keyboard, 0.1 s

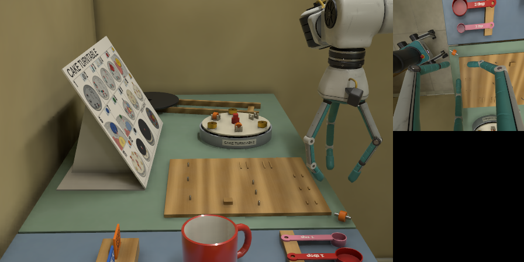R 255 374 779, 0 100 1, -83 0 56, 52, tips 0 -33 200, 28 17 199, -28 16 199. Base. Camera 459, 0 35 94, 100 1 0

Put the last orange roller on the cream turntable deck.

> d4 f11 s8
